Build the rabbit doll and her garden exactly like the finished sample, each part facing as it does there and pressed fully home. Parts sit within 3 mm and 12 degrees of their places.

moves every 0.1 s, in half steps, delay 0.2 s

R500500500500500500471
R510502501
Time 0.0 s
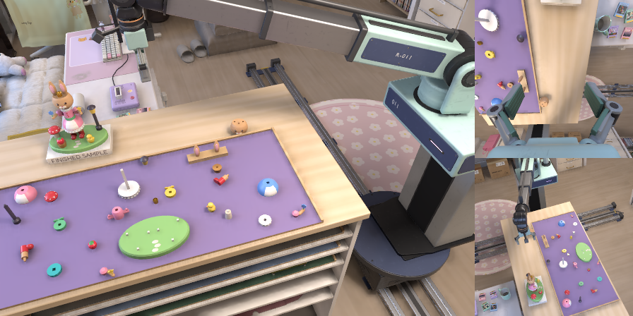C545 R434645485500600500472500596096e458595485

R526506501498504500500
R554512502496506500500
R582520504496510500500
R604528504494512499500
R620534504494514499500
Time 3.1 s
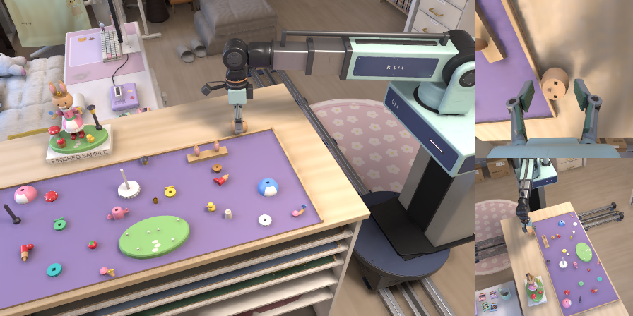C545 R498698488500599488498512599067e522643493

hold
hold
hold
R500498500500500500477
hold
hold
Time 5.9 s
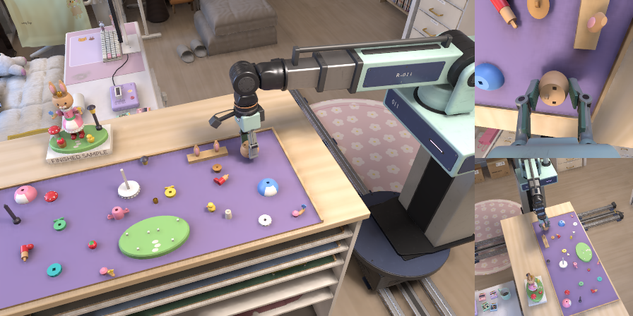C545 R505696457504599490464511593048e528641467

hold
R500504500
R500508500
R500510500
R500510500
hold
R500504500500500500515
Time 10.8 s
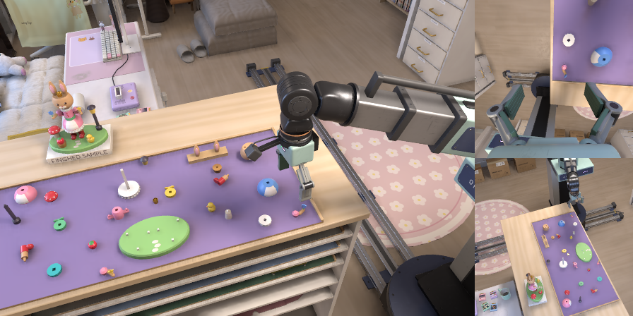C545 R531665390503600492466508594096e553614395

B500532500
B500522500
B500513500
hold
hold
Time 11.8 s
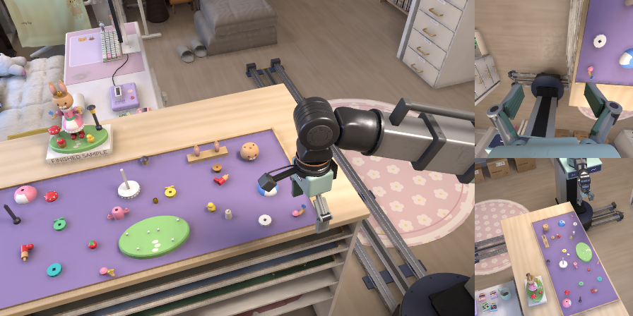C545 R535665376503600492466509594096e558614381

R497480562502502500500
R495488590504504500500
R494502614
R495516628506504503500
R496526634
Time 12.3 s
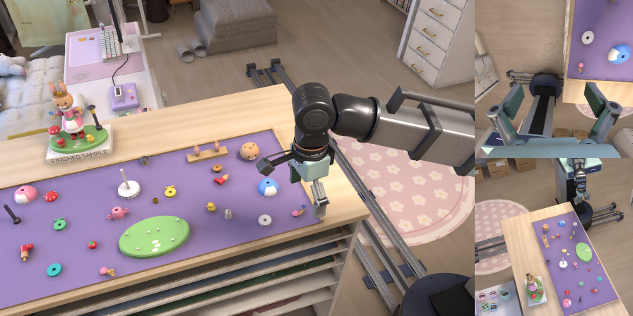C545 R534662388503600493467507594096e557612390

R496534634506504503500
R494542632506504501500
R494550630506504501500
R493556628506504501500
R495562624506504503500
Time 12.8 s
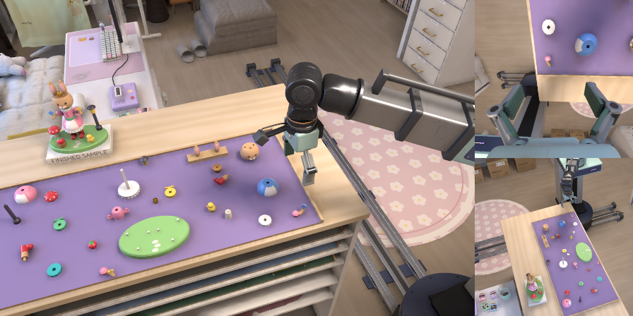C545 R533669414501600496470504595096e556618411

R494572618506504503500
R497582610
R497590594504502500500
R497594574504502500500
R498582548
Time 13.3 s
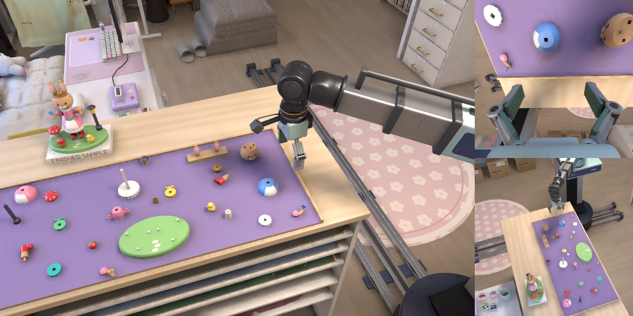C545 R532684438500600498472502596096e555630430

R499566528
R501540512
R500522504
hold
hold
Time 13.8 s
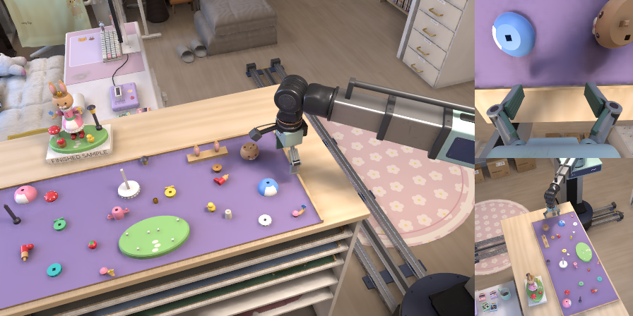C545 R531696444500600500472500596096e554640435

hold
R500508500
R500518502
R500530502
R500538502
R500536500
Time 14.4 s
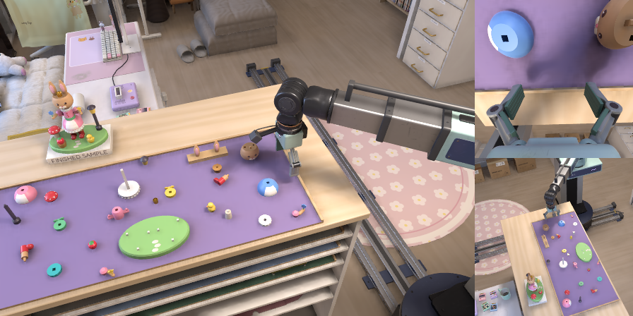C545 R531699444500600500472500596096e554642435

R500528500
R504516500
R508508503
R514502504
R517500506
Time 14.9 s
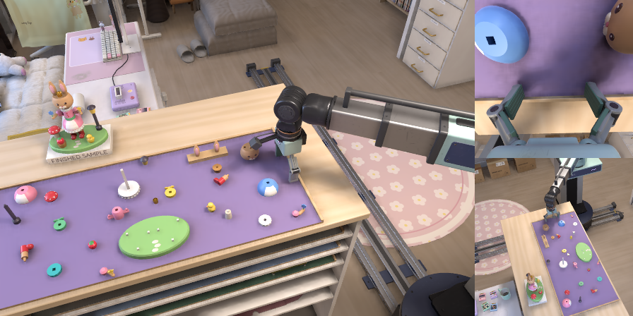C545 R532704444500600500472500596096e555647435

R525500507
R535500510
R555500515
R570500519
R576500519
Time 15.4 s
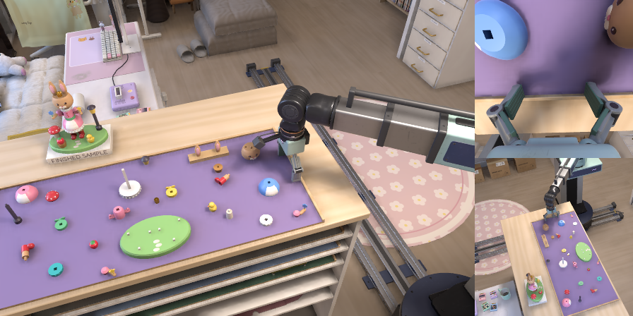C545 R535704445499600500473500596096e559647436

R580500520
R582500522
R582500522
R582500522
R582500522
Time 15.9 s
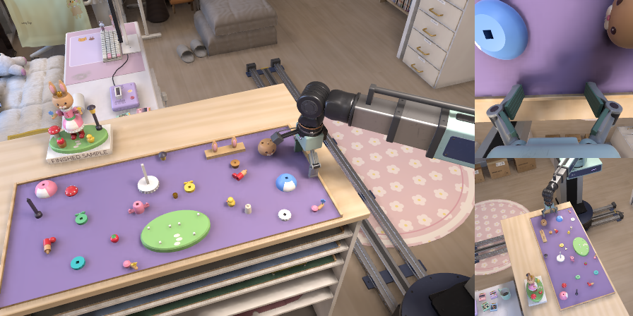C545 R548704449499600500473500596096e571647438

R580500520
R580500522
R580500520
R582500522
R582500520
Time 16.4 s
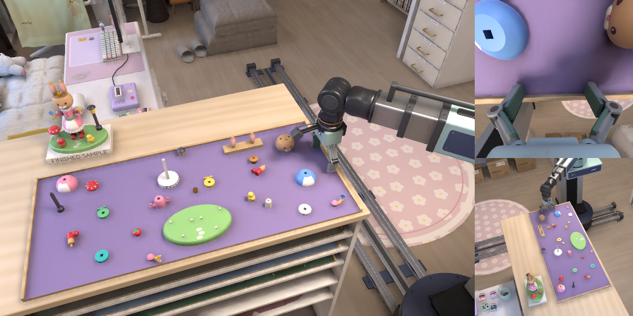C545 R562704453499600500473500596096e584647441

R580500522
R576500519
R568500518
R553500512
R537500509
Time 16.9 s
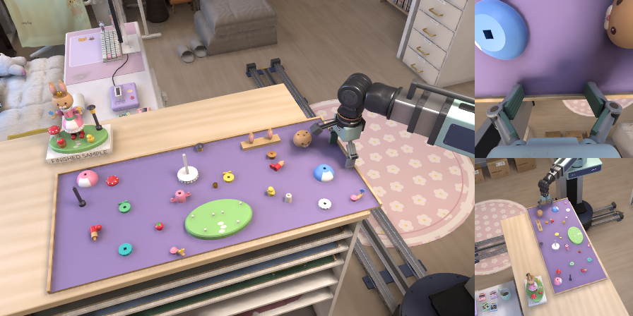C545 R575704457499600500473500596096e596647443

R516500502
R498500498
R496500498
hold
R496500498
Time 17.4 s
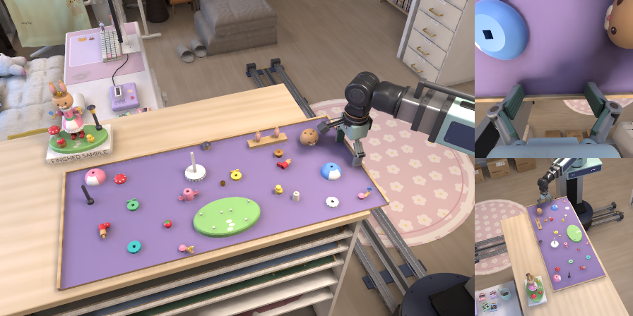C545 R578704458500600500473500596096e598647443

hold
R498500500
hold
hold
hold
R500500502
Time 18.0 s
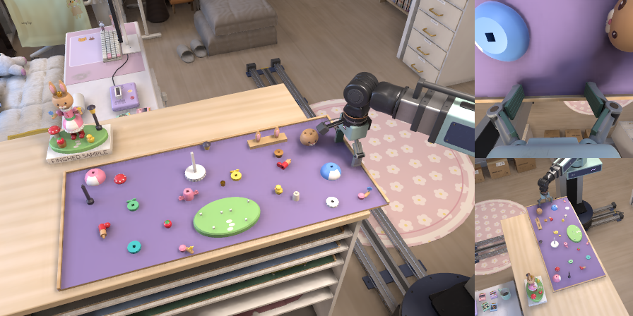C545 R577704457500600500472500596096e598647443

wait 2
R498482500500502500500
R494466499498508502460
R482454496493530505460
R466452494487556508460
R455458493483578510460
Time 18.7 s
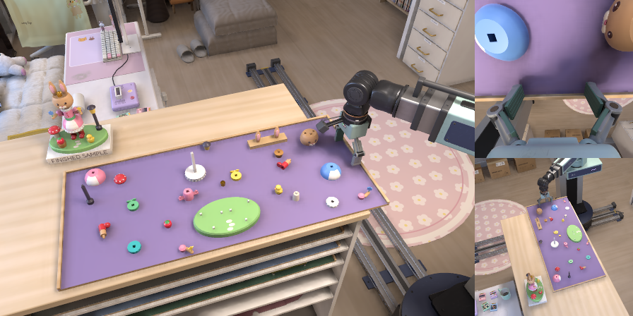C545 R577701457500600499475501597092e597644443

R445466491477592509462
R443474489473598509500
R441480489469600506500
R441482489465600504500
R439484491464600502500
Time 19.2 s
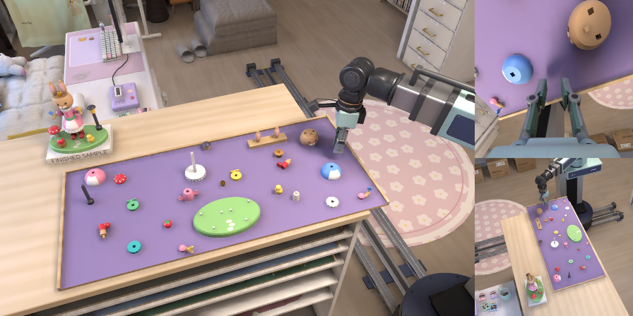C545 R567693456490599489529514595023e593639448

R439488491462598497500
R439490491458598495500
R441492489457596493500
R441492489455596491500
R441494489451594488500
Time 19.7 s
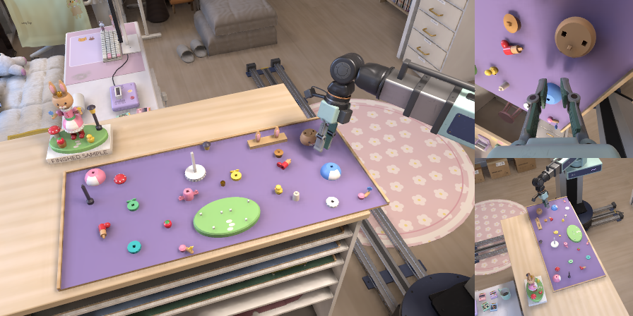C545 R555691453478594475581532549023e587639453

R441496489449592486500
R441498491446590481500
R441500491444588479500
R443504491444582479500
R447508492448576478500
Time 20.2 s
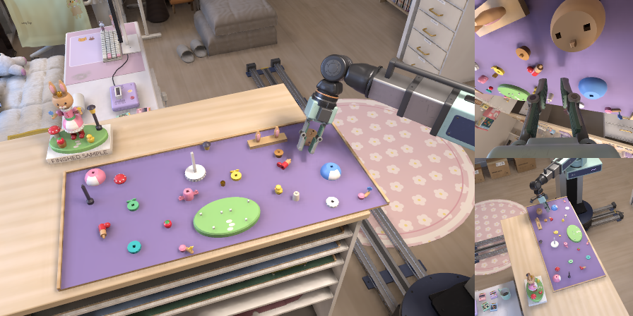C545 R544690451466586462594528480023e582642458

R457514493456560481500
R468516494467544486500
R482514496479526491500
hold
hold
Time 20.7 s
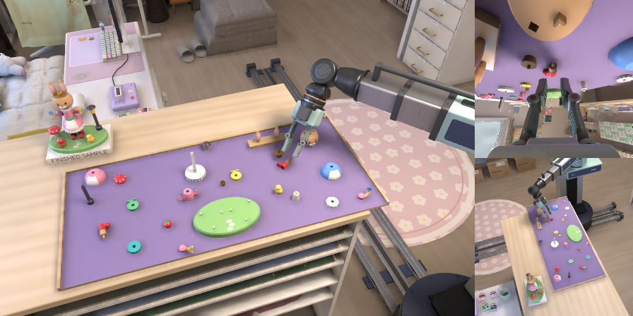C545 R534692450458578453577503436023e578648461

hold
hold
R500510500500500502500
R500522500498500504500
R500534500
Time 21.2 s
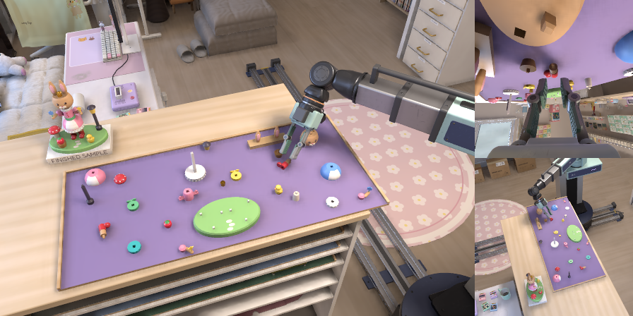C545 R534693449457577452575500433023e578649461

R500538500
R500532500
R498520500
R500510500
hold
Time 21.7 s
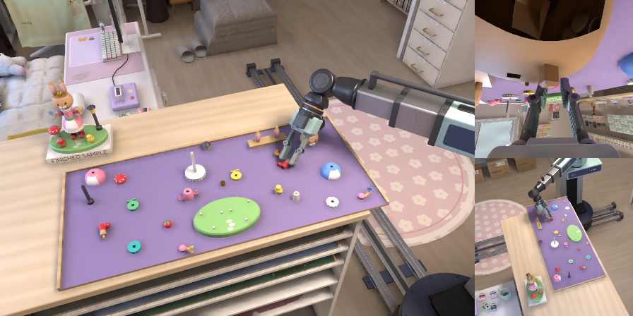C545 R534699449456575451575500433023e578654462

R500502500
R500502500500500500478
hold
R500500500
hold
hold
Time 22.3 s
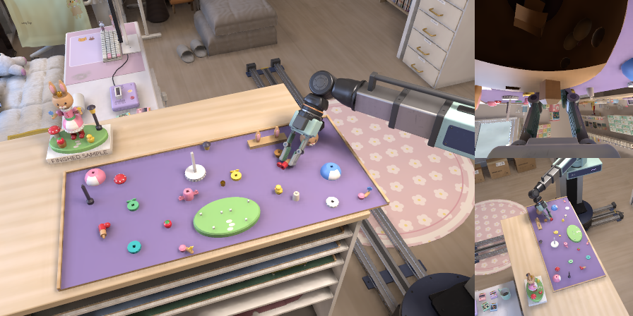C545 R534700449456575451575500433014e578655462

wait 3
R498482498502498500500
R495462495505494505500
R482446482516480518500
R468442468530462534500
R453450452543446547500
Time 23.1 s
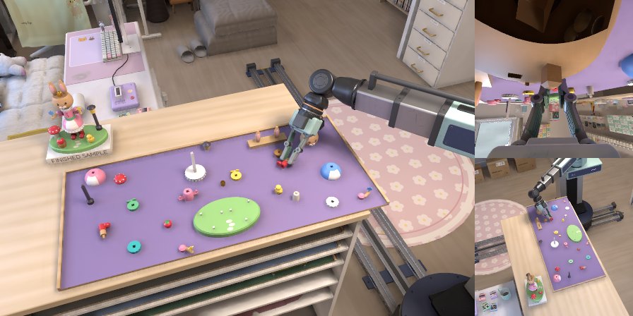C545 R533696449456576452576502435014e578651461

R444460443552436555500
R439468438558430557500
R437474438562428558500
R437480438564428558500
R437484438566428556500
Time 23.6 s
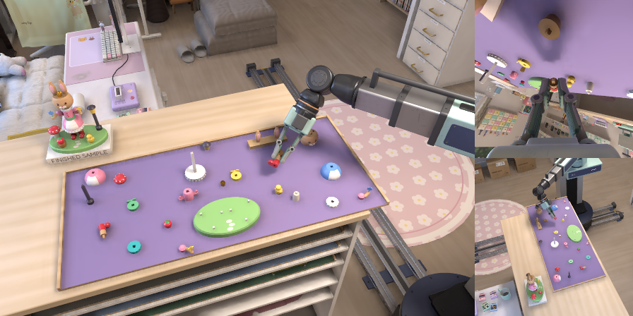C545 R524687439449575457586544475014e573645449

R439486436568430555500
R439488436568430553500
R439490436570430553500
R437494438572432551500
R437498438575432549500
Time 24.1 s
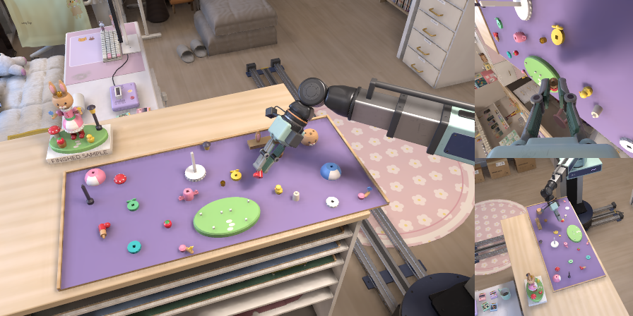C545 R511684426441572463560570540014e567644435

R437500436577432550500
R437502436577434548500
R439506438579436546500
R441512440578438542500
R446520445572444537500
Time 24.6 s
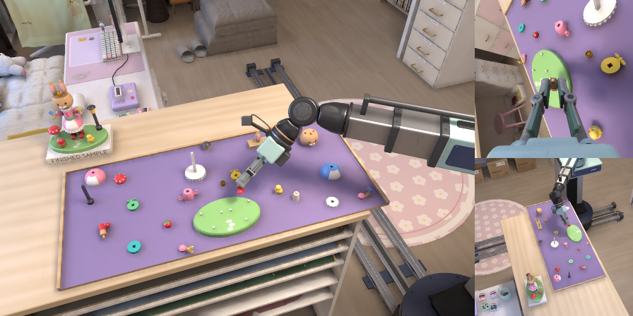C545 R499684414433567470507547588014e560646422

R457528457557456529500
R471532470540470521500
R486524484
hold
R498506498
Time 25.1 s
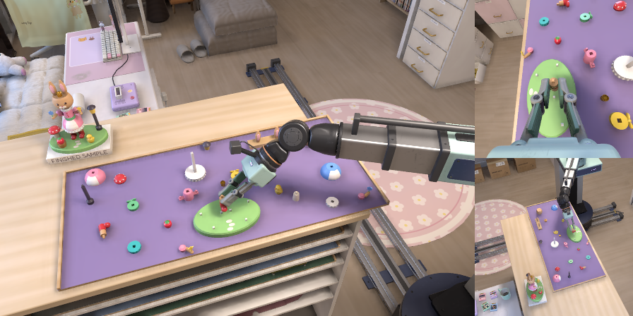C545 R489689404427563474470504595014e555652413

R500502500502500500500
hold
R500500500
hold
hold
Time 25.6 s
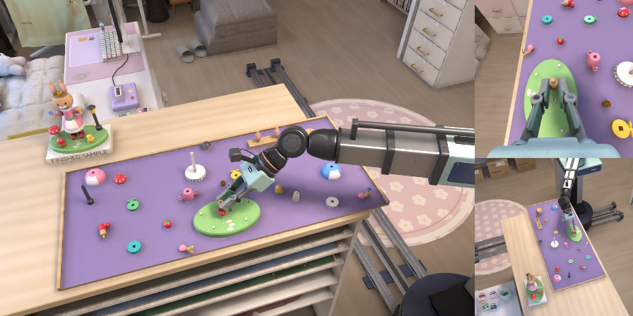C545 R489690404427563475469502595014e555653413

R498502498500502500500
R498504498500504498500
R498508498
R500510500
R500510500
R500510500
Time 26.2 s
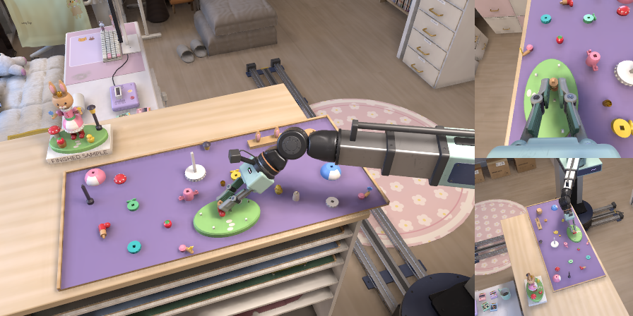C545 R489691404427564476471502596014e555653412

R500512500
R500514500
R500512500
R500510500
hold
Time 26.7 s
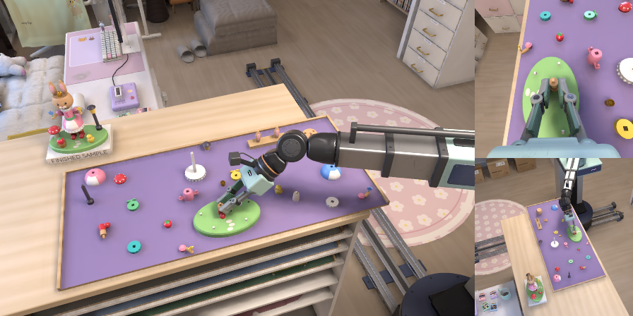C545 R489693404427564476471502596014e555655412

hold
R498504500
R498500500500500498512
hold
hold
R500498500
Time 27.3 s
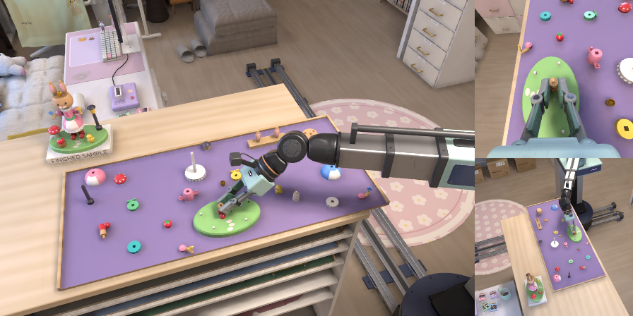C545 R489693404427564476471502596022e555655412

hold
hold
R500482500
R498464500500502500500
R482450498499508494500
R461450493497518488500
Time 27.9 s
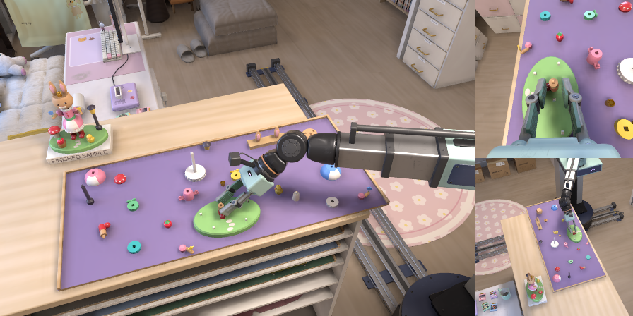C545 R489692404427564476471502596026e555653412

R429458487495534477500
R401470482493548471507
R384478480494560469500
R374486477495566471500
R372492477497570473500
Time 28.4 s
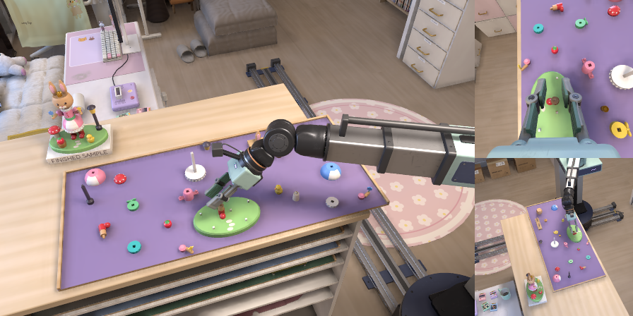C545 R478683402432572488490507599028e538642403

R372496477499572478500
R372500477502574482500
R372504477506576487500
R372508477507576491500
R372510477511576495500
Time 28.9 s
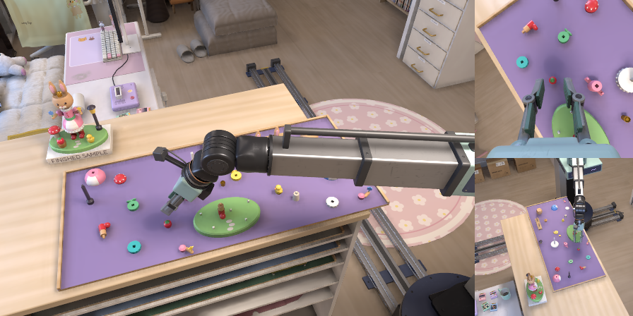C545 R452682397446583516538506592033e504636385

R374514477512574501500
R374518477516572504500
R380526477517568508500
R388534478517564510500
R413540484515550510500
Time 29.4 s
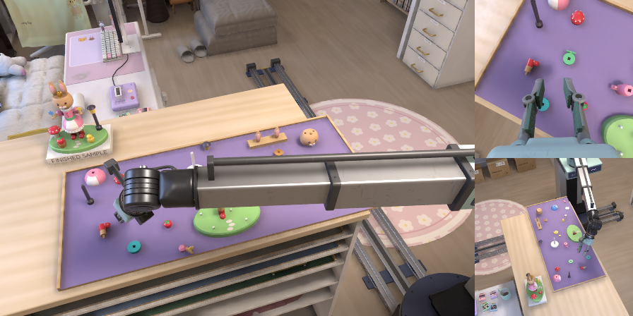C545 R427685392464581546578499562033e469640366

R441540489511534509500
R468528494507518505500
hold
R496506500
hold
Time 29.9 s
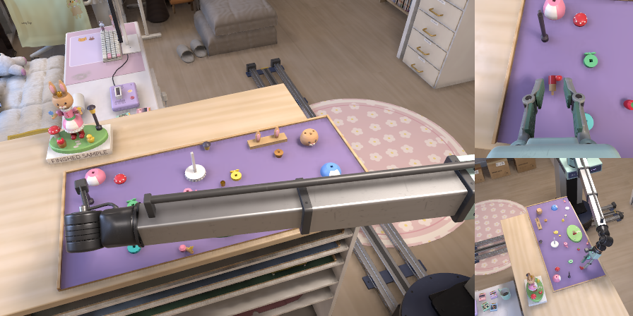C545 R413692390475575561593500538033e451649357

hold
R500512498498500500500
R500524498496500500500
R500534498
R500538500
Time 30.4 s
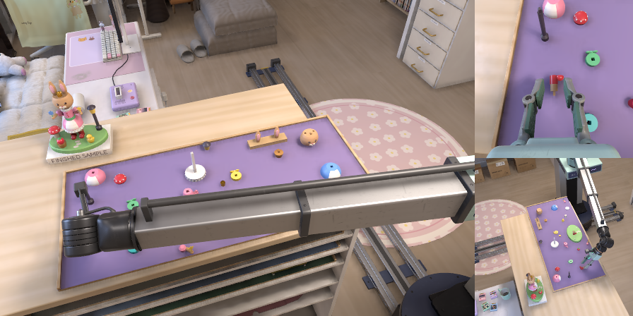C545 R413694389476575561593500537033e451650357

R500530500498500500500
R500522500
hold
hold
hold
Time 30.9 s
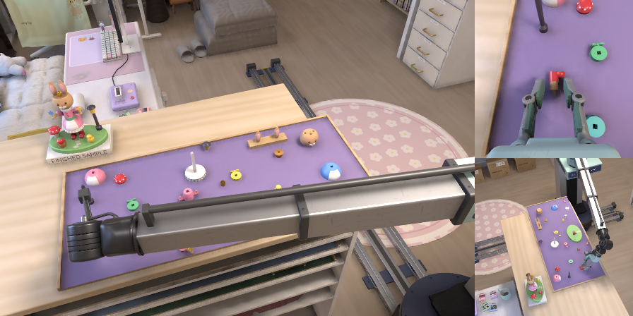C545 R412699389476576560593500537033e451655358

R500502500500500500467
hold
hold
hold
hold
hold
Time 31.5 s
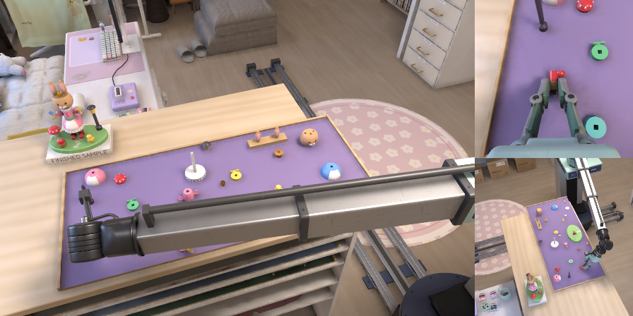C545 R412699389476576560593500537014e451655358

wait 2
R502482500
R508462501496502503500
R530438506486510514500
R553426510475518527500
R579424516463528540500
R597428518454534547500
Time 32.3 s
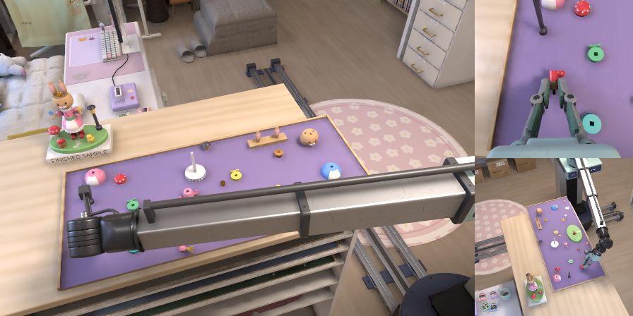C545 R415694390474578558594505535014e456647360

R607436519448538548500
R610442521444540548500
R614450524440542547500
R614456522436544545500
R616462522434544542500
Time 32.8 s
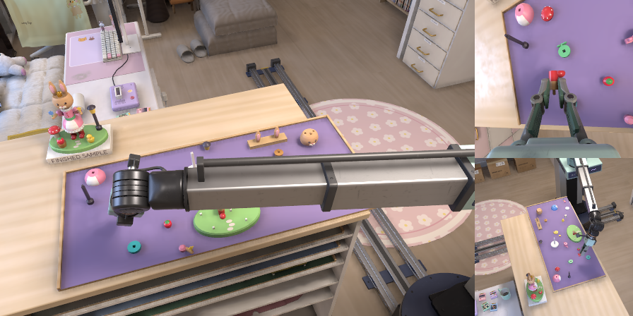C545 R434680393461583539591541504014e484633374

R616464522433544540500
R618470522429544536500
R620476523427544534500
R620480523424544529500
R620486523422542527500
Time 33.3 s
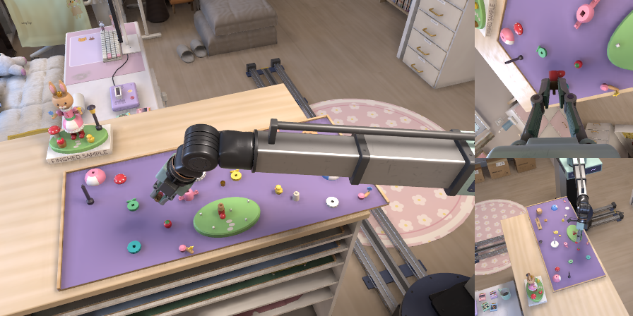C545 R457673398445582514571555455014e516628391

R620496523420540525500
R618508522421538521500
R614526522423536517500
R604546521428532513500
R581570516442524509500
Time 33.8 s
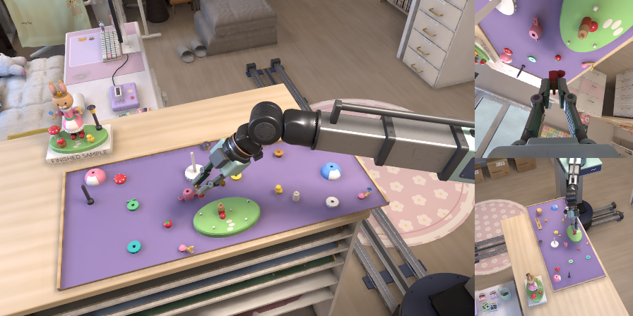C545 R481671403432572489544528415014e547634406

R555586511461516505500
R530584506
R514570504492504501500
R504544502
R502524500
